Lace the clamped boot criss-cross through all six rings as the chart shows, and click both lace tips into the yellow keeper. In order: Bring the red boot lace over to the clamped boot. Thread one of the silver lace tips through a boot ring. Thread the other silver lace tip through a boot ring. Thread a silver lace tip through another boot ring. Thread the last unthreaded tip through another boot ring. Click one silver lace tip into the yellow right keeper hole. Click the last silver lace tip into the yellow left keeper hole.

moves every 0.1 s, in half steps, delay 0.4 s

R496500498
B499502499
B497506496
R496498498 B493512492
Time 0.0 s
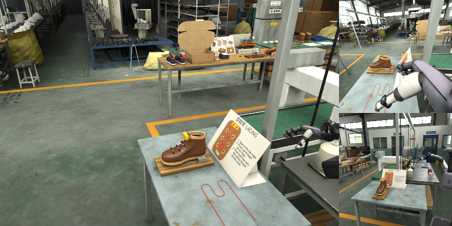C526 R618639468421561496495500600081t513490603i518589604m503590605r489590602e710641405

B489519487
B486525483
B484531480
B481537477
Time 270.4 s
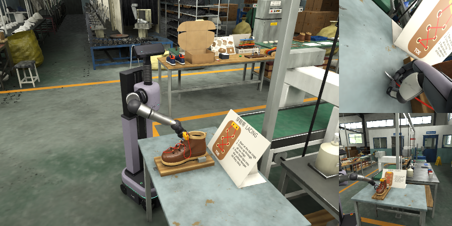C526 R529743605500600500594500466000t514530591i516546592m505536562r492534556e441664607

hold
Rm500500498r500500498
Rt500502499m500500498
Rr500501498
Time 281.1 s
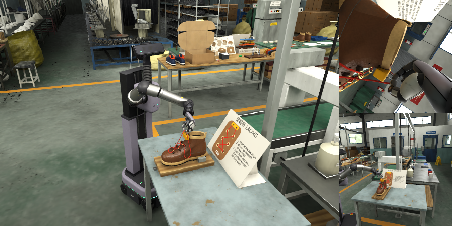C526 R516686569439543433574500433000t514534591i516543592m506538553r492536547e456640624

R502498504
Rt501506497i501494496
R501498503
Rt501505497i501496497m500500502r500500501
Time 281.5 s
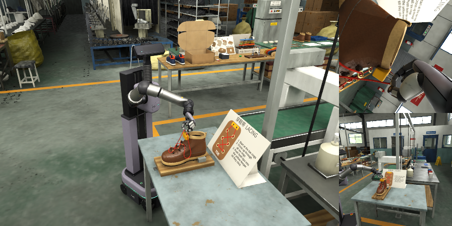C526 R517686569439543433574500433000t514533591i516543592m506538552r492536547e456639624

Rt501504497m500499503r500500502
Rt501504498m500499503r500499503
hold
Rt501502498i500499498m500500502r500499502
Rt501497499i500505499r500499504
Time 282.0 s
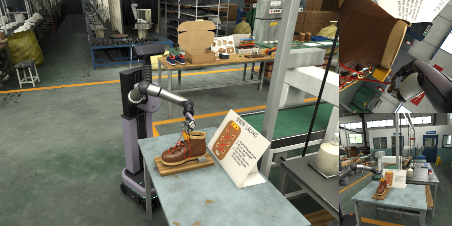C526 R517686569439542433574500433000t514532591i516543592m506538554r492536548e456639624

Rt501494499i499509499m499500506r500499505
Rt500494500i499509500
Rm500500505
Rt500498500m500500502r500500501
Rm500500501
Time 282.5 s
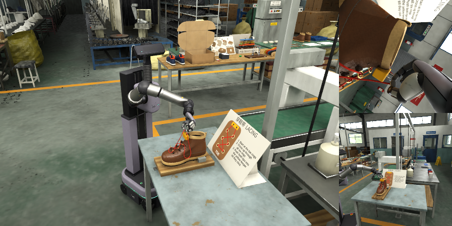C526 R517686569439542433574500433000t515531591i516545591m506537556r492534552e456639624

hold
hold
R501496503
R501488503
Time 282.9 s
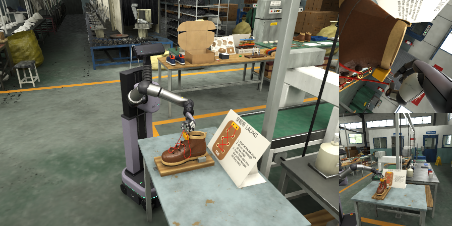C526 R517686569439542433574500433007t515525590i515553592m505537562r492534555e456639624

R501478503
R501468503
R500462504e492492502
R498470503
R499482502
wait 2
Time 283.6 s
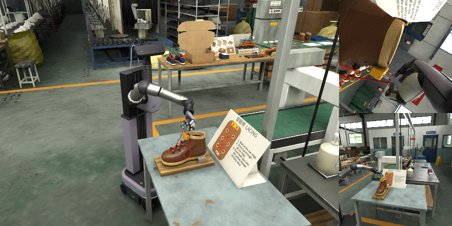C526 R517683569439542433574500433007t515525590i515553592m505537562r492534555e455638625

hold
R480460530517500484500t499496500i499504500
R458426554534500467500t498488501i498512500
R432408569546500448500t499489501
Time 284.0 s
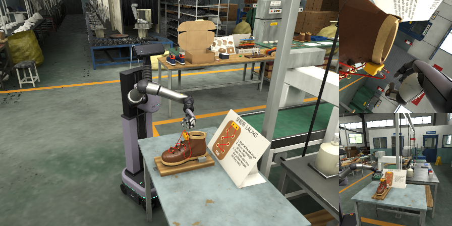C526 R517680569439542433574500433007t515525590i515553592m505537562r492534555e455638625

R412414571547500438500t499491501e342484486
R400430564544502431500t500496499e325512480
R392444558542504427500e320544477
R389454556541504424500e326582471
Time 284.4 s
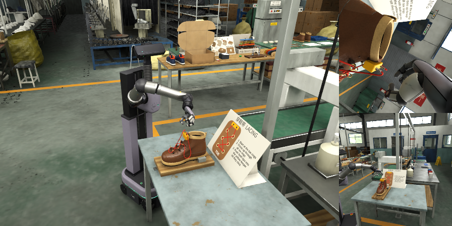C526 R513674573444555438574500433017t513519591i514560592m505537562r492534555e444633625

R385458554541504424500e338616469
R383458553540504423500e357640474
R387462548539506428500e380644486
R415472535528506447500e419608495
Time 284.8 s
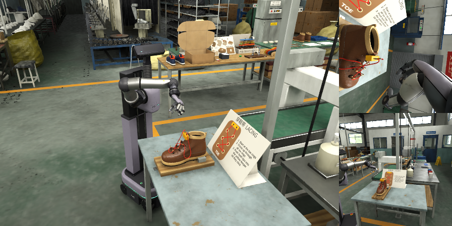C526 R499664583470584455571488431026t513513590i513565592m505537562r492534555e416638621

hold
R480494509507502488500
hold
hold
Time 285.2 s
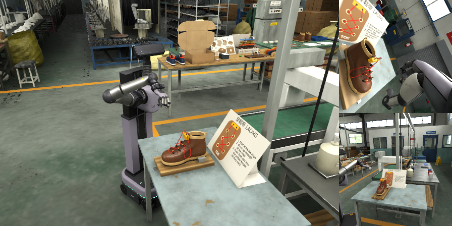C526 R482658592508596475563476426026t513513590i513565592m505537562r492534555e396659618

hold
hold
hold
hold
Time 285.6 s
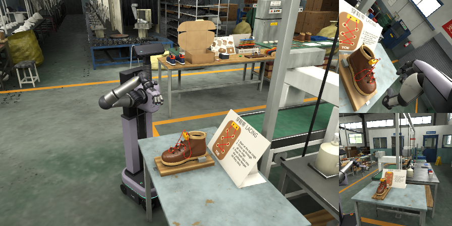C526 R478657594516597479560474424026t513513590i513565592m505537562r492534555e394662618

hold
hold
hold
hold
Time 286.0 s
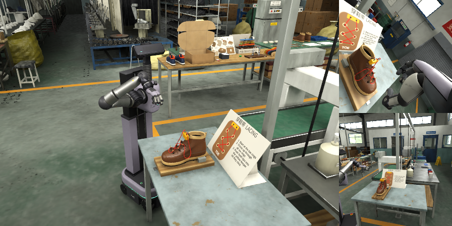C526 R478657594516597480560474424026t513513590i513565592m505537562r492534555e394662618

hold
hold
hold
hold
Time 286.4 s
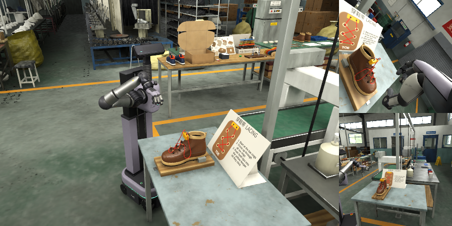C526 R478657594516597480560474424026t513513590i513565592m505537562r492534555e394662618

hold
hold
hold
hold
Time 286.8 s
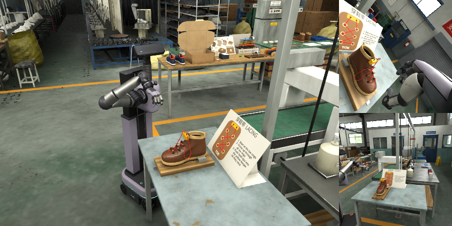C526 R478657594516597479560474424026t513513590i513565592m505537562r492534555e394662618

done
